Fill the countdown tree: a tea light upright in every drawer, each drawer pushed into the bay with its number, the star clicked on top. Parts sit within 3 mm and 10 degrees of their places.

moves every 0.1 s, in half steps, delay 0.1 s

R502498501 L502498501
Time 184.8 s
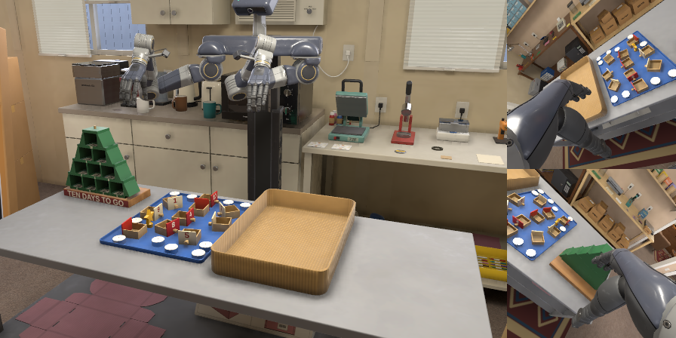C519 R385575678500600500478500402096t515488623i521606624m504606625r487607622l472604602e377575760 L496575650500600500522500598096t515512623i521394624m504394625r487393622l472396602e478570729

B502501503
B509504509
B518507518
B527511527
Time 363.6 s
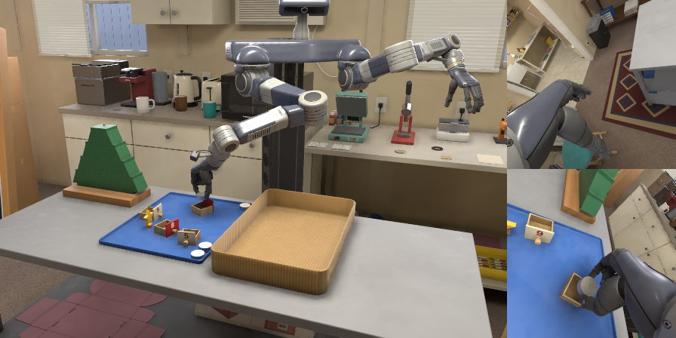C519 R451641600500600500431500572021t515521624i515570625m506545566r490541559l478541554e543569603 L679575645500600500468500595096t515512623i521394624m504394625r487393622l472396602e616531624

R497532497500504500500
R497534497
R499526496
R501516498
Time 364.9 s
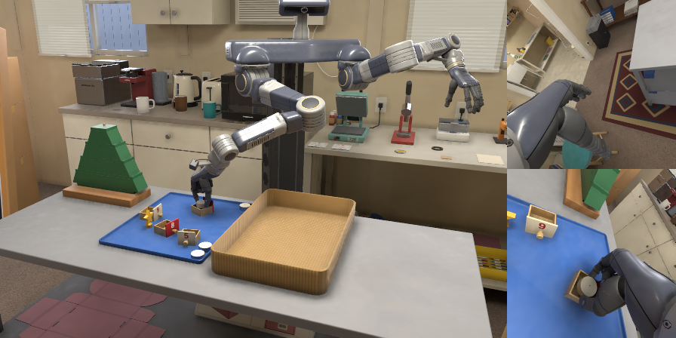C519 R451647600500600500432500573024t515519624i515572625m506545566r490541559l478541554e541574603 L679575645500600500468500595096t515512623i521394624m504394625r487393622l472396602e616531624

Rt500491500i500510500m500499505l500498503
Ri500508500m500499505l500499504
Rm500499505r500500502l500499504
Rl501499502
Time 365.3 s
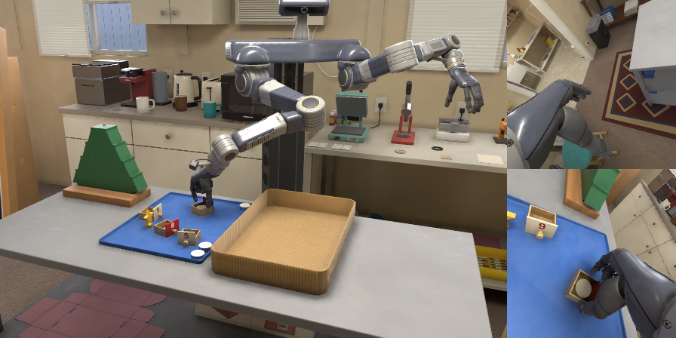C519 R451647600500600500432500573037t515511624i515583625m506544571r490541561l478539556e541574603 L679575645500600500468500595096t515512623i521394624m504394625r487393622l472396602e616531624

Ri500501500m500500502r500500502l501500502
Rr500500502
R502502499497500505500m500500501l500500501
R505500503491500513500r500500502e522500521
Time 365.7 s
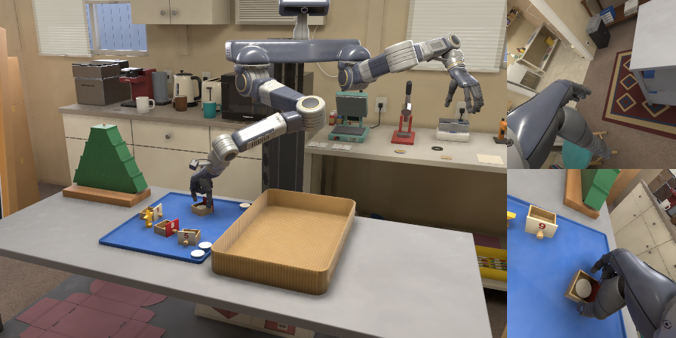C519 R451648600499600499432500573039t515509624i515584625m506543574r490541564l479539559e542574604 L679575645500600500468500595096t515512623i521394624m504394625r487393622l472396602e616531624

R508502506484500519500
R512502505480500520500r500499501
R510502508479500522500r500499501
R510504508477500524500
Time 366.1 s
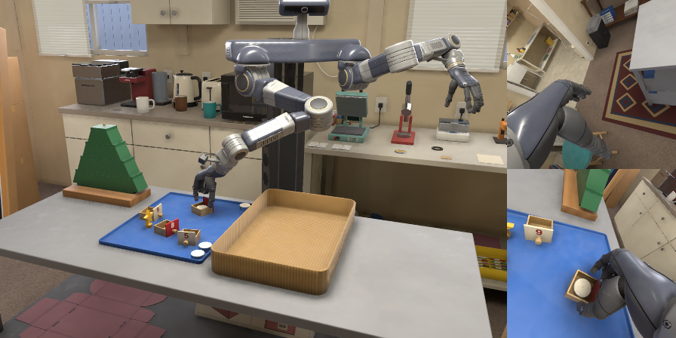C519 R453647601486598487432500573039t515509624i515584625m506543574r490541565l479539560e549575611 L679575645500600500468500595096t515512623i521394624m504394625r487393622l472396602e616531624

R510510508477500524500
R510514508481500522500
R510516508482500519500e522522562
R510518506484500517500e517520558
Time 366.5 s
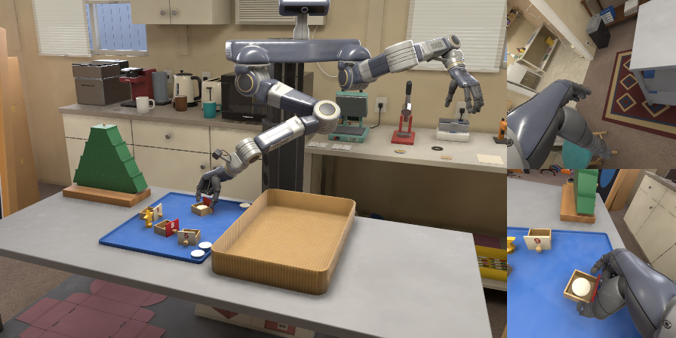C519 R454649602469591471432500573039t515509624i515584625m506543574r490540566l479539560e557581626 L679575645500600500468500595096t515512623i521394624m504394625r487393622l472396602e616531624

R508518506487500514500e512522553
R507516504489500513500e506520546
R505512503494502508500e504512530
R502508499497500503500e501504512
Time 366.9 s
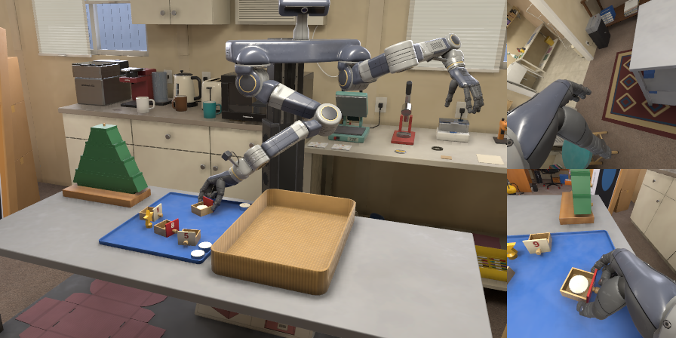C519 R456652604459583462432500574039t515509624i515584625m506543574r490540566l479539560e560587639 L679575645500600500468500595096t515512623i521394624m504394625r487393622l472396602e616531624

R499504498500500500500e501500502
hold
hold
Rt500509500i500491500
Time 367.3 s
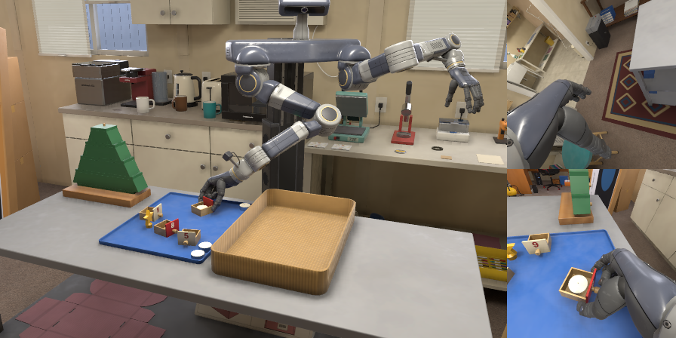C519 R456652604459583462432500574039t515509624i515584625m506543574r490540566l479539560e560587640 L679575645500600500468500595096t515512623i521394624m504394625r487393622l472396602e616531624

Rt500512500i500488500
Rt500512500i500488500
Rt500504500i501494500
Rt501517497i502482496m500500497r500500498l500500498
Rt502530493i504469492r500500497l501500497
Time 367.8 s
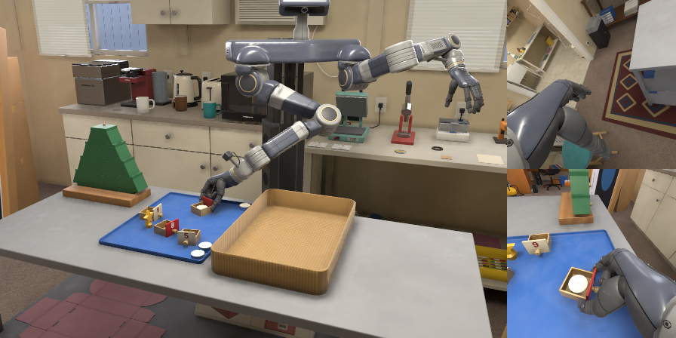C519 R456652604459583462432500574032t515514625i515579626m506543574r490540566l479539560e560587640 L679575645500600500468500595096t515512623i521394624m504394625r487393622l472396602e616531624

Rt503534491i504467490m500500497
Rt503536490i505466489m500500497r500500497l501501497
Rm500500497r500500497
Ri504465489m500500497l500500498
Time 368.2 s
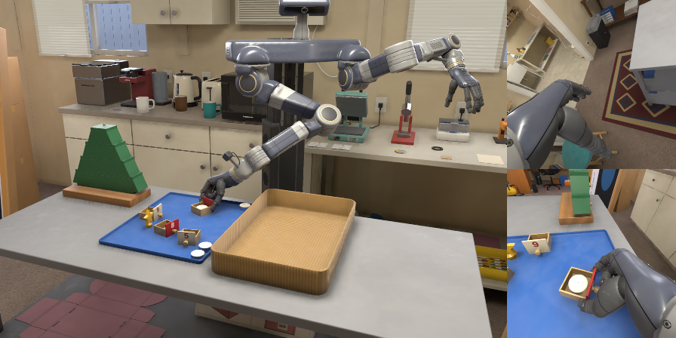C519 R456652604459583462432500574030t515515624i518578626m506543569r491540562l479540555e560587640 L679575645500600500468500595096t515512623i521394624m504394625r487393622l472396602e616531624

R499494498m500500497r500500497l500500498
R499480498498500501500
R498462501m500500497r499501497l500501498
R495444505498500501500
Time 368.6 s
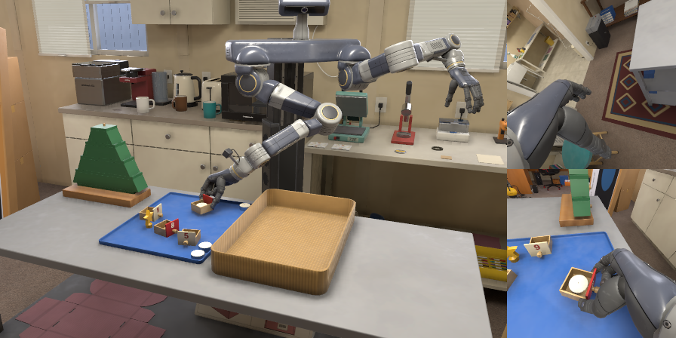C519 R455649604459583461432501574030t515515624i514577625m506543566r491540559l479540553e560586640 L679575645500600500468500595096t515512623i521394624m504394625r487393622l472396602e616531624

R479446522496498501500e510470491
R454464547498494501500m500501498r500501499l500501498
R436480564500490500500
R432490571501490502500e472558497
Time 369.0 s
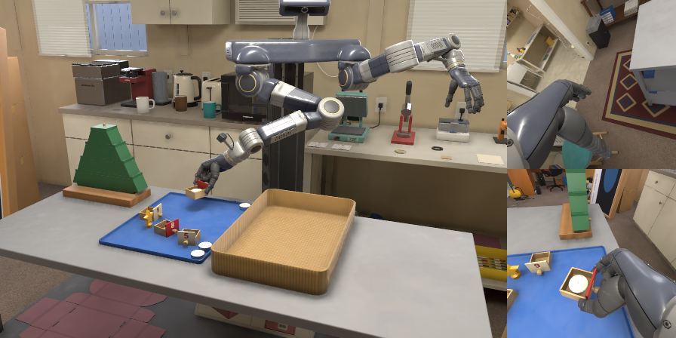C519 R449639612460582459430502571030t515515624i514577625m506544564r490541557l478541552e562581637 L679575645500600500468500595096t515512623i521394624m504394625r487393622l472396602e616531624

R432494573501490502500m500501499r500501499e458602536
R432496571500488500500e440618557
R434496565500488500500e433598530
R442496554499490498500e437554454
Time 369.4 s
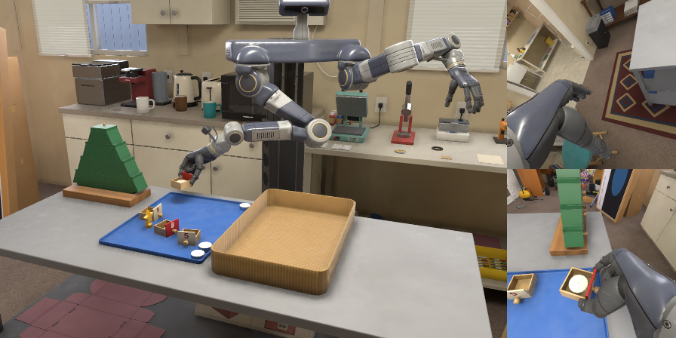C519 R433637628463582456424501565031t515515624i514577625m506545563r490542556l478541551e552600642 L679575645500600500468500595096t515512623i521394624m504394625r487393622l472396602e616531624

R447498551499492498500e429532409
R442496556501490502500e407544429
R434496565501488502500e388570482
R429496570500488500500e378578523
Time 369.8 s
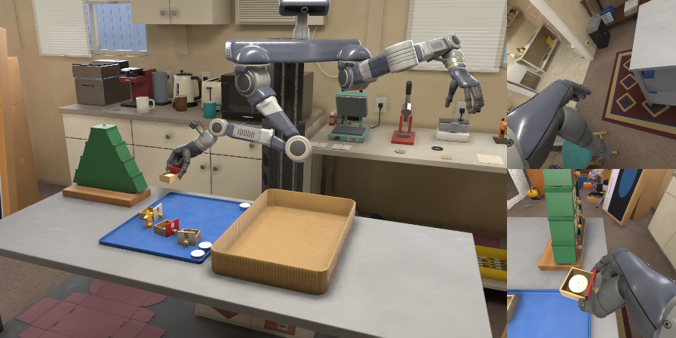C519 R420636642466582453420501560031t515515624i514577625m506545563r490542556l478541551e535611629 L679575645500600500468500595096t515512623i521394624m504394625r487393622l472396602e616531624

R425496569500488500500e378570548
R422498564501488502500e387558573
R419500560501490502500e402546606
R417504555500490500500
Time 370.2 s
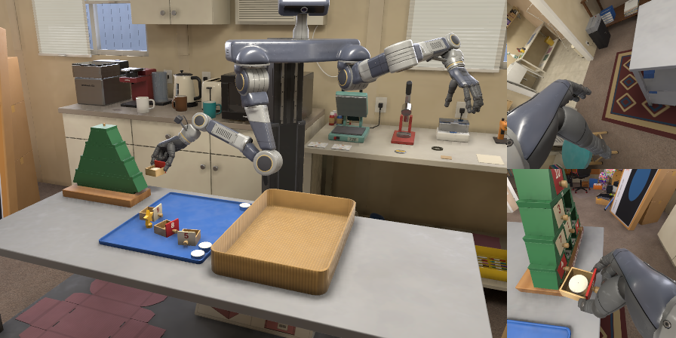C519 R401635659471581450414501551031t515515624i514577625m506545563r490542556l478541551e504628646 L679575645500600500468500595096t515512623i521394624m504394625r487393622l472396602e616531624

R414510549500488500500e436510666
R411512538500490500500
R413514523501492502500
R417514505499492502500
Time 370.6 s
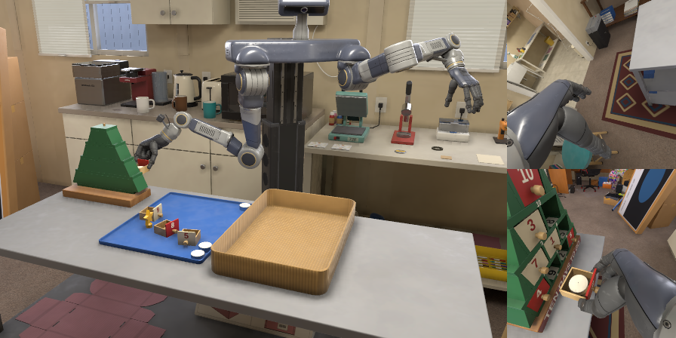C519 R384637668476582448410502544031t515515624i514577625m506545563r490542556l478541551e493628673 L679575645500600500468500595096t515512623i521394624m504394625r487393622l472396602e616531624

R423516497499492502500e441466575
R433516495499494502500e447466559
R441514495501496502500
R450510492501496502500
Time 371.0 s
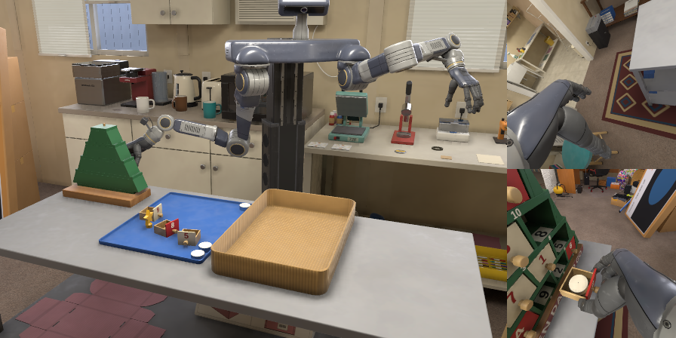C519 R367641669480582446408502538031t515515624i514577625m506545563r490542556l478541551e478619693 L679575645500600500468500595096t515512623i521394624m504394625r487393622l472396602e616531624

R461508494499496502500
R476504494
R490502494501500502500
hold
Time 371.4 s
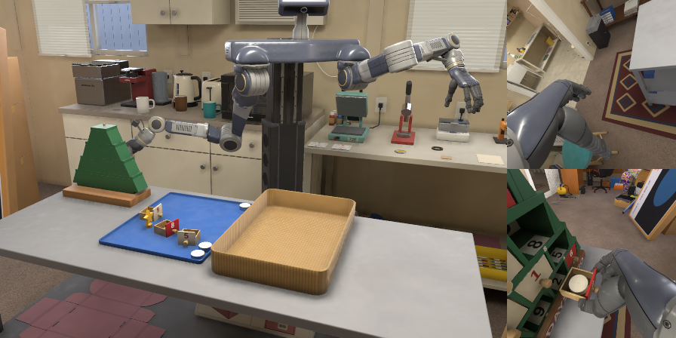C519 R361642668480582445407502536031t515515624i514577625m506545563r490542556l478541551e473617695 L679575645500600500468500595096t515512623i521394624m504394625r487393622l472396602e616531624

R503500497t502535490r500501499
hold
R500500492
R498500484501498502500
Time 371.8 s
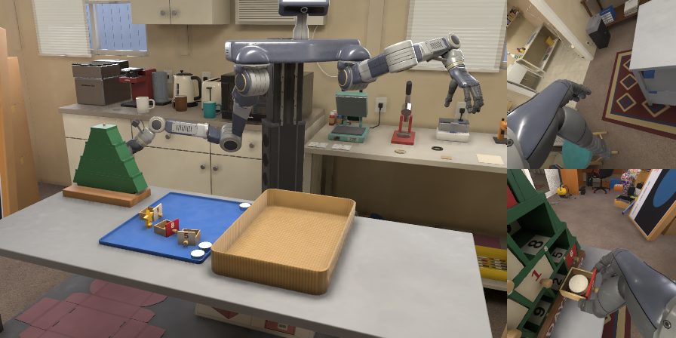C519 R361642668480582446407502537031t515515624i514577625m506545563r490543556l478541551e473617694 L679575645500600500468500595096t515512623i521394624m504394625r487393622l472396602e616531624

R495500481
R494500479
R494502477
R493502473
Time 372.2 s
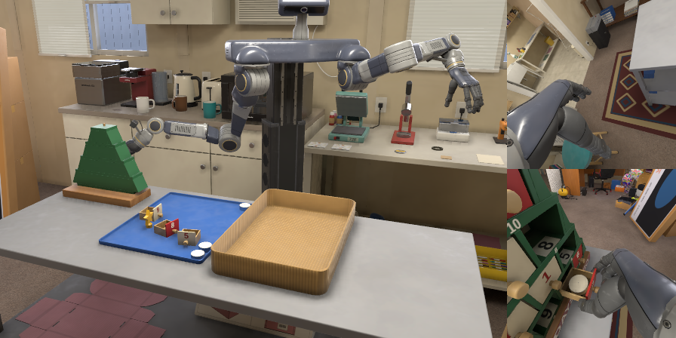C519 R360642663480581446407501536031t515515624i514577625m506545563r490543556l478541551e471617693 L679575645500600500468500595096t515512623i521394624m504394625r487393622l472396602e616531624

R491502471
R491502471
R493502475
R494502479
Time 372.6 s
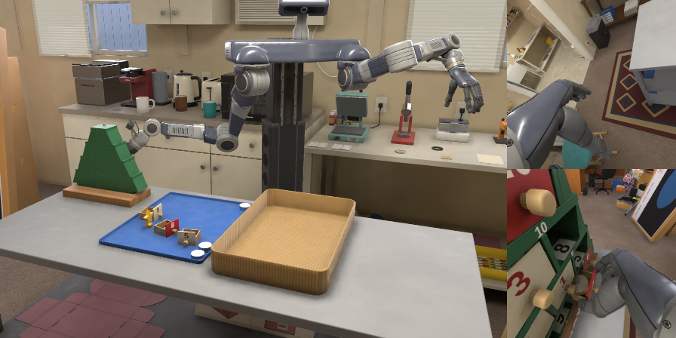C519 R358643658480582446407501536031t515515624i514577625m506545563r490543556l478541551e469616693 L679575645500600500468500595096t515512623i521394624m504394625r487393622l472396602e616531624

R496502486
hold
R501500498
hold
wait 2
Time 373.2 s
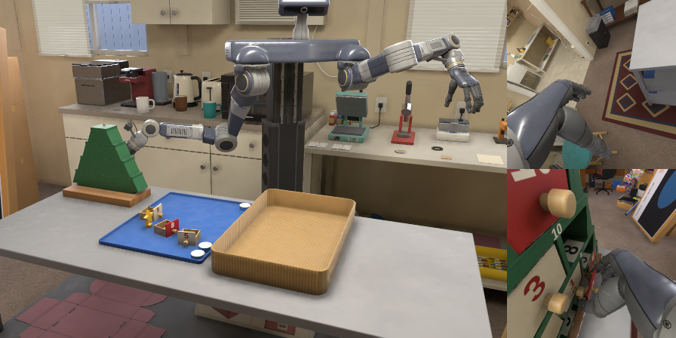C519 R357643656480582446407501536031t515515624i514577625m506545563r490543556l478541551e467616692 L679575645500600500468500595096t515512623i521394624m504394625r487393622l472396602e616531624

R502500499
hold
R502500499
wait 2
Rt501532492i505469492
Rt500515498i502485498
Rt500499500i499500500
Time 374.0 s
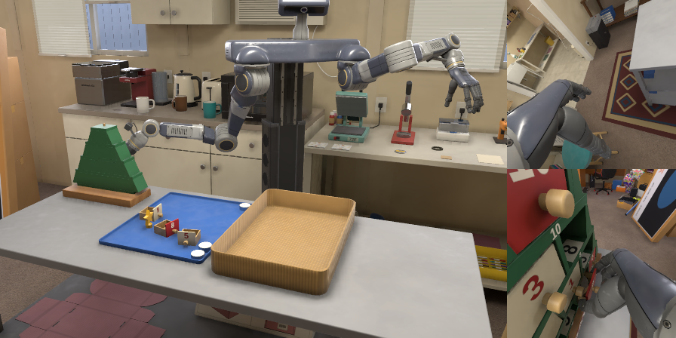C519 R357643656480582446407501536031t514515624i515578625m506545563r490543556l478541551e467616692 L679575645500600500468500595096t515512623i521394624m504394625r487393622l472396602e616531624

Rt501498500i499501500
Rt501497500i500503500
Rt500497500i500503500
Rt500496500i500504500m500499504r500499502l500499501
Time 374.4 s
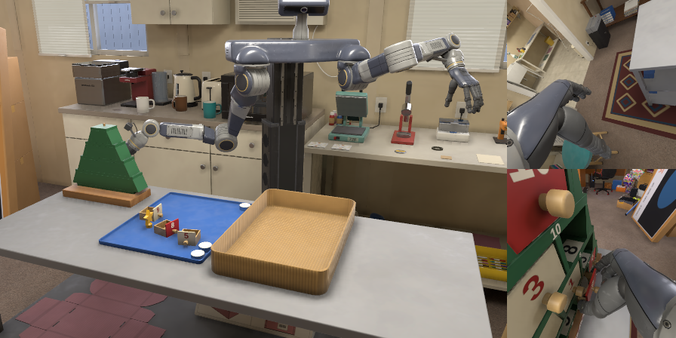C519 R357643656480582446407501536036t515512625i514580625m506545563r490543556l478541551e467616692 L679575645500600500468500595096t515512623i521394624m504394625r487393622l472396602e616531624

Rt500499500i501501500m500499506r500498506l501498505
Rt500501500m500500506r500498504l500499504
R509494512500498500500m500500506r500499507l501499506
R520486530500496500500m500500505
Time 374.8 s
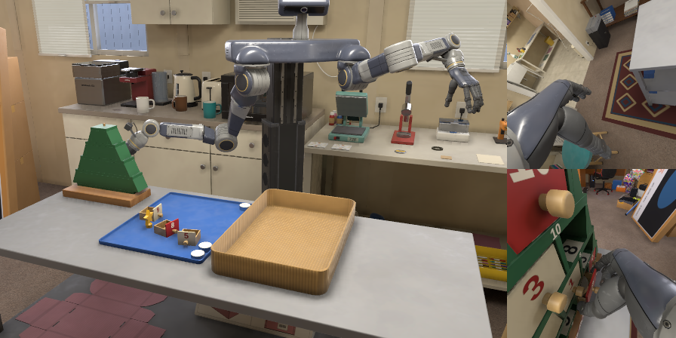C519 R357643657480582446406501535038t515510625i515582625m506544569r490541560l478540555e467616692 L679575645500600500468500595096t515512623i521394624m504394625r487393622l472396602e616531624

R531486525501490502500t500501500m500499504r500500504l501499504
R540492504499480502500m500499503r500500502l500500502
R537498490498480501500e521506501
R525500485500486500500m500500501
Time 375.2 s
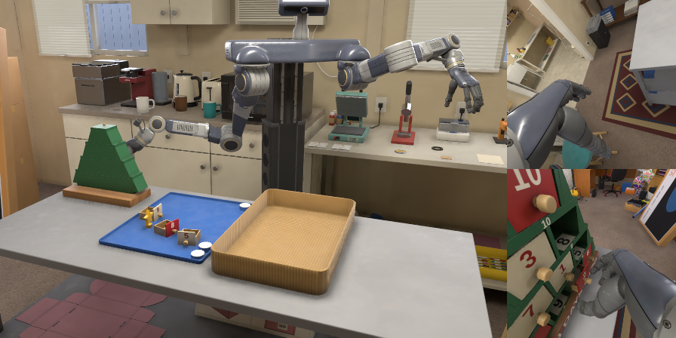C519 R364640661485581443403500526036t515511625i515582625m506543574r490541565l479539559e473617695 L679575645500600500468500595096t515512623i521394624m504394625r487393622l472396602e616531624

R510500483500492500500
R500500484r500500501
R495500483
R495502483
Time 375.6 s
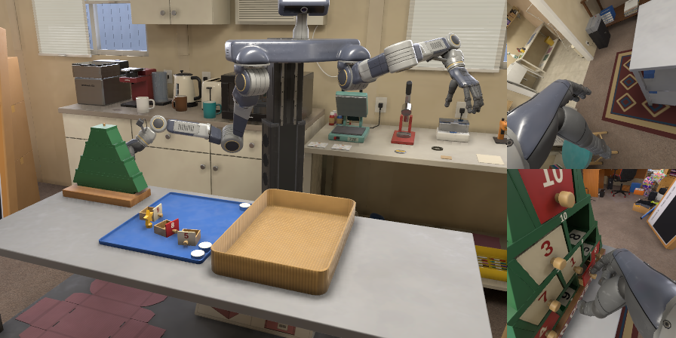C519 R366640657488581443402500521036t515511625i515582625m506543574r490541566l479539559e474618694 L679575645500600500468500595096t515512623i521394624m504394625r487393622l472396602e616531624

R495502483
R495500483
R497500488
hold
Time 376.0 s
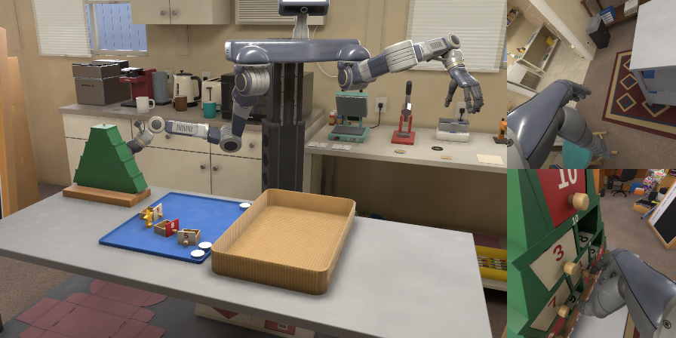C519 R365640654488581443402500521036t515511625i515582625m506543574r490541566l479539559e472617693 L679575645500600500468500595096t515512623i521394624m504394625r487393622l472396602e616531624

hold
hold
R507498513
R515494533
R522482552
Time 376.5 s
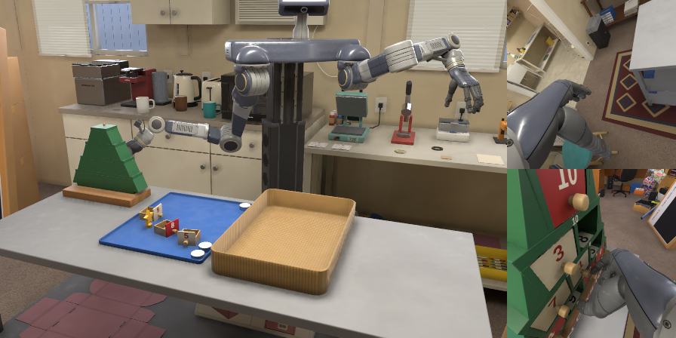C519 R365640655488581443402500521036t515511625i515582625m506543574r490541566l479539559e473617694 L679575645500600500468500595096t515512623i521394624m504394625r487393622l472396602e616531624

R526470561
R525456564
R524446562
R523442558e505484528
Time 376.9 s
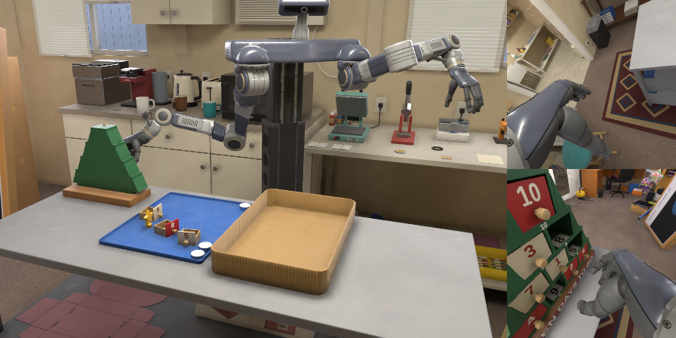C519 R371632670487581443402500521036t515511625i515582625m506543574r490541566l479539559e478615700 L679575645500600500468500595096t515512623i521394624m504394625r487393622l472396602e616531624

R522446552
R520454544
R516458539500498500500e509468541
R513466534e508468539
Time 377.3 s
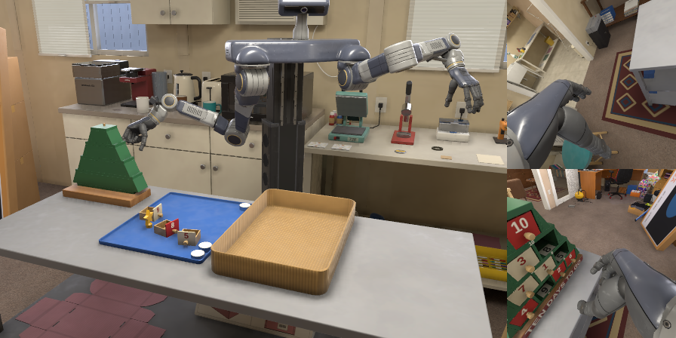C519 R375621680488581443402500521036t515511625i515582625m506543574r490541566l479539559e479613704 L679575645500600500468500595096t515512623i521394624m504394625r487393622l472396602e616531624

R511474526
R507486513
R502496501
hold
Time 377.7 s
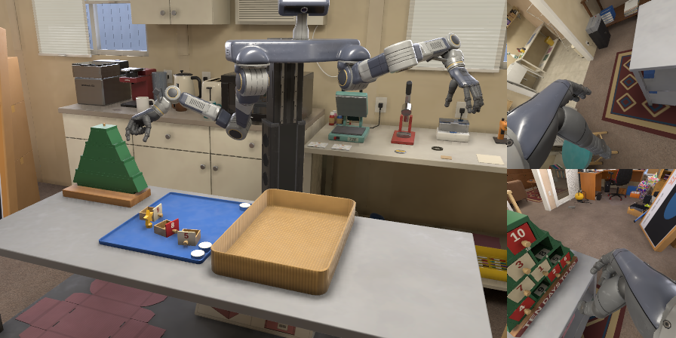C519 R378615686488581442402500520036t515511625i515582625m506543574r490541566l479539559e480608709 L679575645500600500468500595096t515512623i521394624m504394625r487393622l472396602e616531624

hold
hold
hold
R519500477498504501500t500499500i500502500
R539498451496510501500
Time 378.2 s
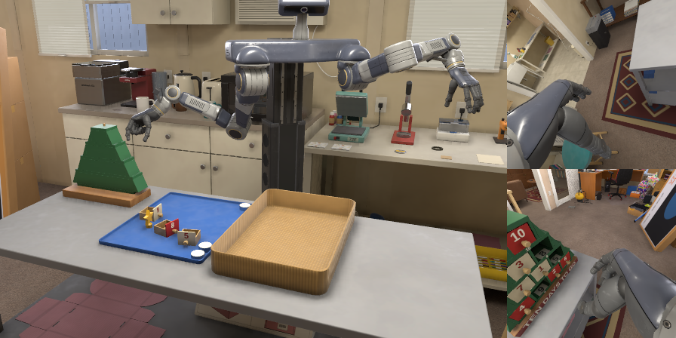C519 R378615686488581442402500521036t515511625i515582625m506543574r490541566l479539559e480608709 L679575645500600500468500595096t515512623i521394624m504394625r487393622l472396602e616531624

R553496435494512502500
R561496424493514504500
R564496419493514504500
R566496419492514502500e543550412
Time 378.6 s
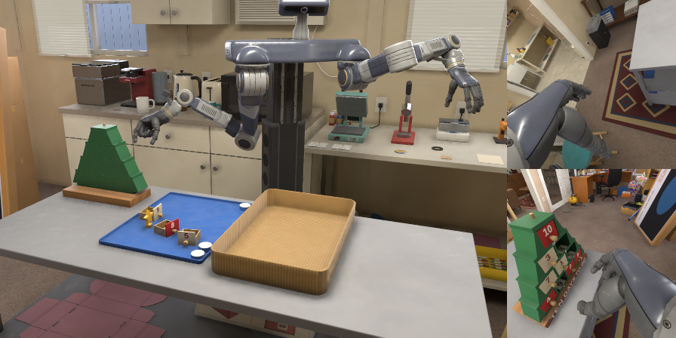C519 R392614669478577440405499532038t515511625i515584625m506543574r490541566l479539559e492620696 L679575645500600500468500595096t515512623i521394624m504394625r487393622l472396602e616531624

R566496419492514502500e541550388
R562498422492512502500e540542374
R545500441496508501500e527524396
R525500462498504501500e516508442
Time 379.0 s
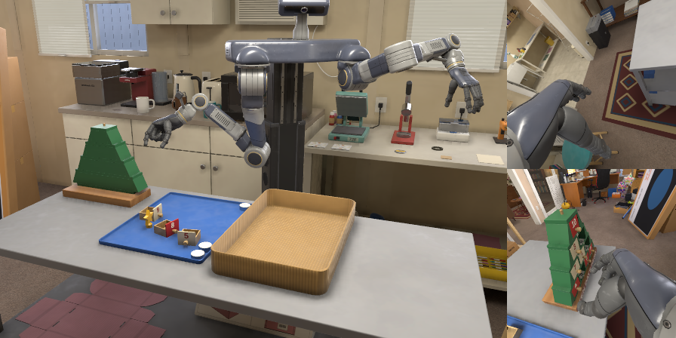C519 R403612654471573438409499541038t515511625i515584625m506543574r490541566l479539559e499628675 L679575645500600500468500595096t515512623i521394624m504394625r487393622l472396602e616531624

R520502472499502498500e519498487
R520502474499502498500e529492525
R522504472500502500500e535488547
R523504467500502500500e532486552
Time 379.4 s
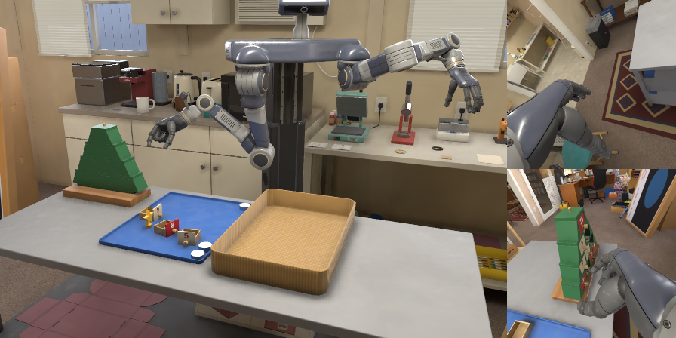C519 R407612648469573439410499544038t515511625i515584625m506543574r490541566l479539559e504628669 L679575645500600500468500595096t515512623i521394624m504394625r487393622l472396602e616530624

R532504448500504500500e529482555
R544506424502504499500e524480554
R552508412504504499500
R550508406505502497500
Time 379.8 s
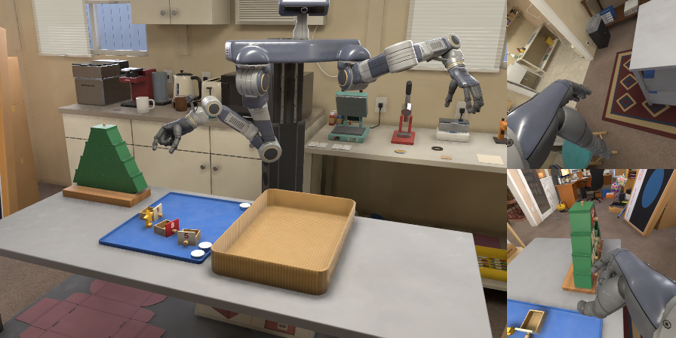C519 R415612636467573441411498546038t515511625i515584625m506543574r490541566l479539559e511624681 L679575645500600500468500595096t515512623i521394624m504394625r487393622l472396602e616531624

R546510405509500496500
R541512405513498495500
R539516403517496494500
R537518404519494493500
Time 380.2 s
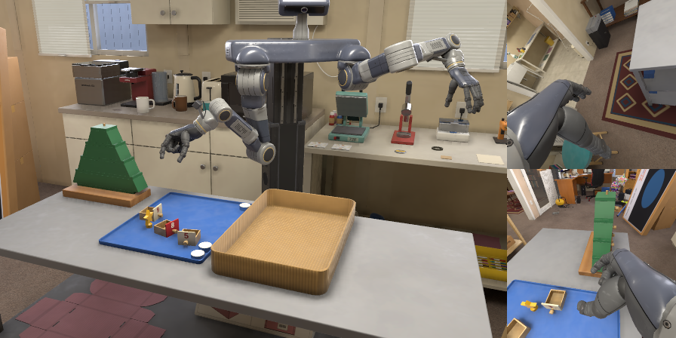C519 R425615615470579446411498546038t515511625i515584625m506543574r490541566l479539559e503627678 L679575645500600500468500595096t515512623i521394624m504394625r487393622l472396602e616531624

R533518403523490492500
R531520403525488492500
R528522402525488492500
R528524402524488490500
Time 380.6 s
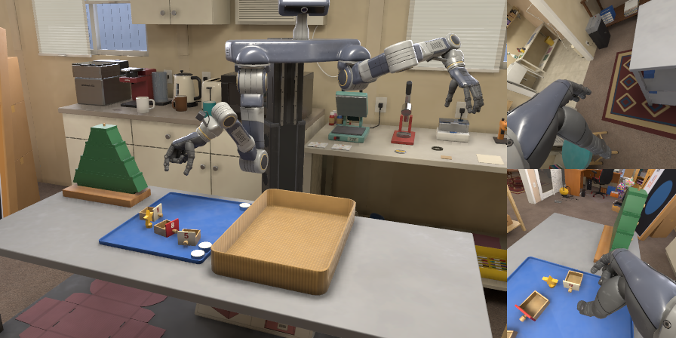C519 R433619594478589459408495539038t515511625i515584625m506543574r490541566l479539559e496630657 L679575645500600500468500595096t515512623i521394624m504394625r487393622l472396602e616531624

R528524402526488489500
R528522402526486489500
R526522400524486490500
R526524400525488492500
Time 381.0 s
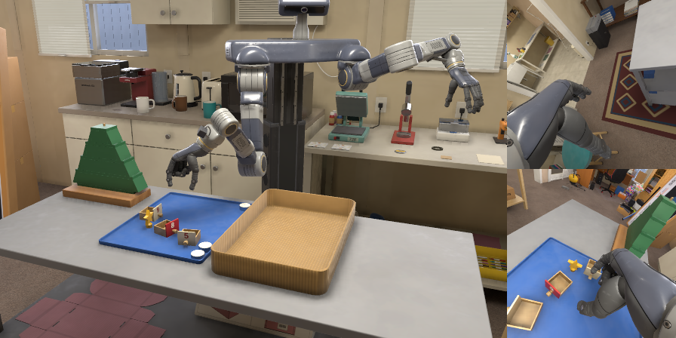C519 R439624573489597476404496529038t515511625i515584625m506543574r490541566l479539559e494626635 L679575645500600500468500595096t515512623i521394624m504394625r487393622l472396602e616531624

R528526402525488492500
R527526406524488490500
R523534422520488491500
R517544440515492494500
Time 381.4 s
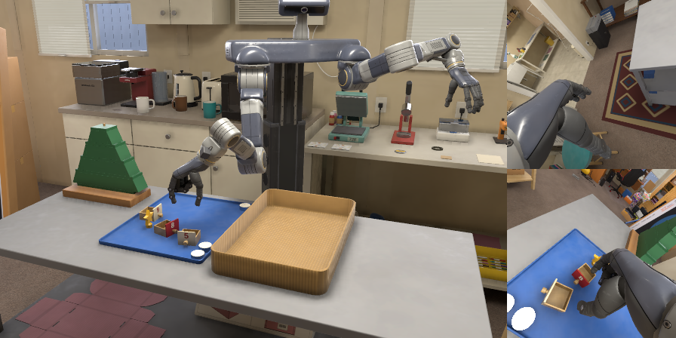C519 R445629553497600495402499520038t515511625i515584625m506543574r490541566l479539559e494618617 L679575645500600500468500595096t515512623i521394624m504394625r487393622l472396602e616531624

R511552464507496496500
R505552486
R499538498
R500518500
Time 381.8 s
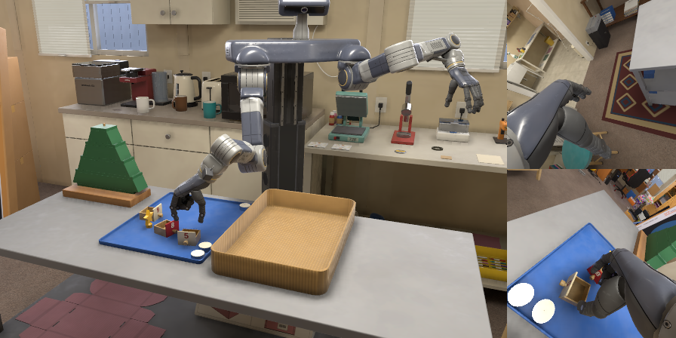C519 R447640547500600500401500517038t515511625i515584625m506543574r490541566l479539559e494615613 L679575645500600500468500595096t515512623i521394624m504394625r487393622l472396602e616531624

hold
hold
hold
Re514498498
R499500498e533494493
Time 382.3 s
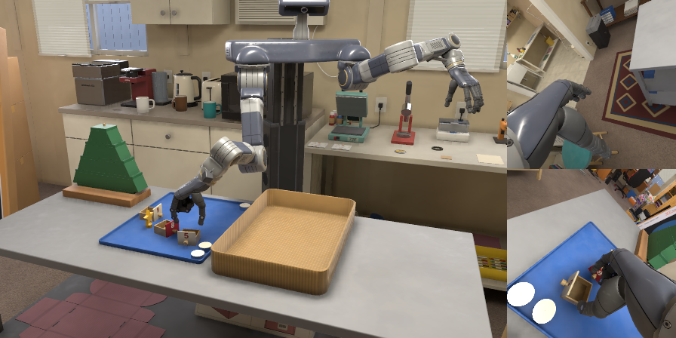C519 R447641547500600500401500517038t515511625i515584625m506543574r490541566l479539559e496615613 L679575645500600500468500595096t515512623i521394624m504394625r487393622l472396602e616531624

Re545490490
Re549486489
Re549482489
Re548480487
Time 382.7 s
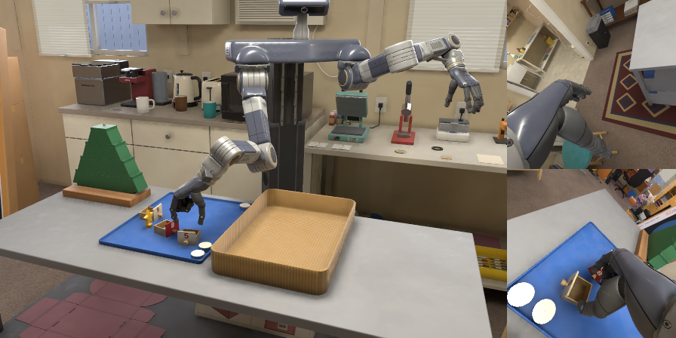C519 R447640547500600500401500517038t515511625i515584625m506543574r490541566l479539559e503613611 L679575645500600500468500595096t515512623i521394624m504394625r487393622l472396602e616531624

Re548476486
R501502498501500502500e546472486
Re545468484
Re545462482
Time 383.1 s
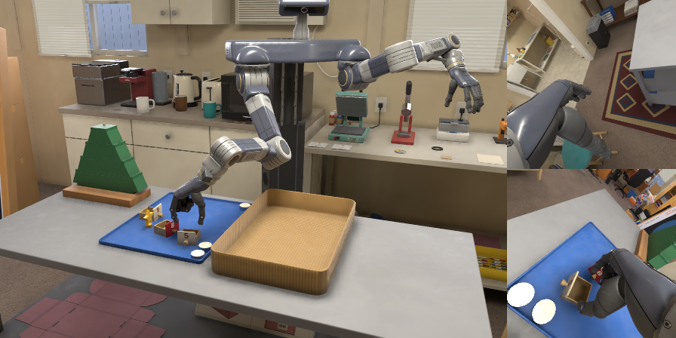C519 R447640547500600500401500517038t515511625i515584625m506543574r490541566l479539559e514607608 L679575645500600500468500595096t515512623i521394624m504394625r487393622l472396602e616531624

R499502498e543458481
Re539454482
Re534450481
Re532446479
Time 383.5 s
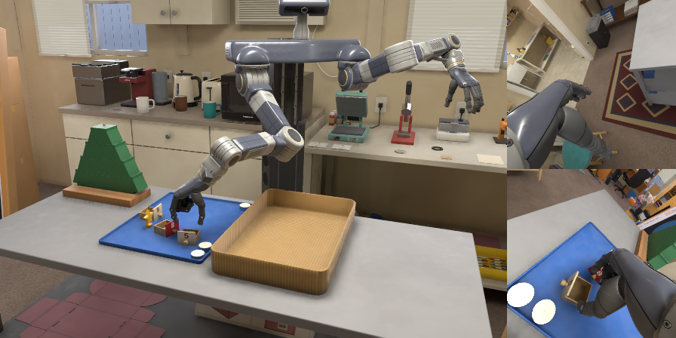C519 R447640547500600500401500517038t515511625i515584625m506543574r490541566l479539559e523598604 L679575645500600500468500595096t515512623i521394624m504394625r487393622l472396602e616531624

R501504498e527444478
Re524442479
Re517438479
Re511438480
